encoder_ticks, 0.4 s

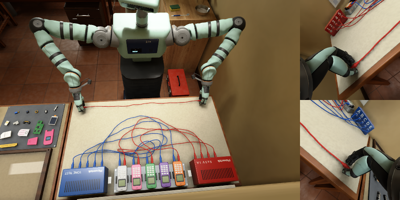R joints 33 111 -52 134 51 -39 84, 398 -378 12, -1 0 -100, 100 1 -1, 19, tips 13 24 104, 20 55 105, 6 55 105. L joints 39 110 -58 138 49 -45 90, 391 361 13, 0 0 -100, -100 0 0, 18, tips 13 -24 105, 20 -55 106, 5 -55 105. Torso joints 201. Base. Camera 889 -40 892, -51 7 -86, 8 100 4
2426,3313,1454,3575,2629,1599,3008,19,13,24,104,20,55,105,6,55,105,2492,3302,1393,3619,2602,1541,3075,18,13,-24,105,20,-55,106,5,-55,105,201,0,0,2048

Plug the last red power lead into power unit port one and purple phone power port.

2425,3308,1453,3571,2627,1598,3007,15,13,26,104,20,53,105,6,53,105,2490,3298,1392,3617,2598,1539,3077,14,13,-28,105,19,-51,106,5,-52,105,201,0,0,2048
